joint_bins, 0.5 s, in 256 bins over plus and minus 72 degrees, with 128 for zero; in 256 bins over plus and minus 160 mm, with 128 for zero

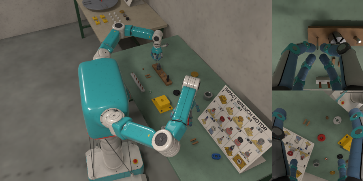R joints 103 78 -65 104 118 -108 -35, 397 -303 335, 0 0 -100, 0 100 0, 126, tips 0 -73 123, 72 0 123, 0 72 123, -72 0 123. L joints 63 78 -60 94 -88 86 -4, 474 430 91, 1 0 -100, 83 -56 1, 16, tips 0 15 122, 14 0 122, 0 -14 122, -14 0 122. Torso joints 406. Base. Camera -5 -992 1329, 14 67 -73, 97 -23 -2

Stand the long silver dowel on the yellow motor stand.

128 128 128 128 128 128 128 255 128 128 128 128 128 128 128 128 128 128 128 128 124 126 127 127 125 123 128 0 128 123 125 121 128 124 128 136 123 135 128 124 128 128 128 128
